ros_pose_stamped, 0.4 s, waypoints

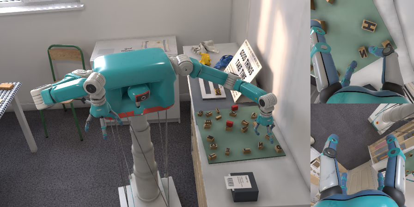R 447 -184 440, -1 0 -100, 0 100 0, 126, tips 0 -73 123, 72 0 123, 0 72 123, -72 0 123. L 322 644 96, -1 2 -100, 3 100 2, 43, tips 0 29 123, 96 0 109, 0 -28 123, -96 0 108. Base. Camera 1529 -119 1288, -81 12 -58, 20 98 -8
right_pose: {position: {x: 0.4473, y: -0.1840, z: 0.4398}, orientation: {x: 0.000, y: -1.000, z: -0.001, w: 0.003}}
right_gripper: {position: 0.1261}
right_thumb: {thumb_x: 0.0000, thumb_y: -0.0726, thumb_z: 0.1232}
right_index: {index_x: 0.0724, index_y: 0.0000, index_z: 0.1233}
right_middle: {middle_x: 0.0000, middle_y: 0.0724, middle_z: 0.1233}
right_ring: {ring_x: -0.0724, ring_y: 0.0000, ring_z: 0.1233}
left_pose: {position: {x: 0.3224, y: 0.6440, z: 0.0959}, orientation: {x: -0.014, y: -1.000, z: -0.010, w: 0.004}}
left_gripper: {position: 0.0433}
left_thumb: {thumb_x: 0.0000, thumb_y: 0.0287, thumb_z: 0.1229}
left_index: {index_x: 0.0963, index_y: 0.0000, index_z: 0.1085}
left_middle: {middle_x: 0.0000, middle_y: -0.0280, middle_z: 0.1235}
left_ring: {ring_x: -0.0962, ring_y: 0.0000, ring_z: 0.1083}
base: {forward: 0.0000, left: 0.0000, turn_left: 0.000}

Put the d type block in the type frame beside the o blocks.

right_pose: {position: {x: 0.4463, y: -0.1839, z: 0.4401}, orientation: {x: 0.000, y: -1.000, z: -0.001, w: 0.003}}
left_pose: {position: {x: 0.3907, y: 0.7018, z: 0.0597}, orientation: {x: 0.107, y: -0.993, z: -0.048, w: 0.009}}
left_gripper: {position: 0.0342}
left_thumb: {thumb_x: 0.0000, thumb_y: 0.0249, thumb_z: 0.1223}
left_index: {index_x: 0.0953, index_y: 0.0000, index_z: 0.1090}
left_middle: {middle_x: 0.0000, middle_y: -0.0230, middle_z: 0.1224}
left_ring: {ring_x: -0.0952, ring_y: 0.0000, ring_z: 0.1093}
base: {forward: -0.0016, left: 0.0000, turn_left: 0.000}
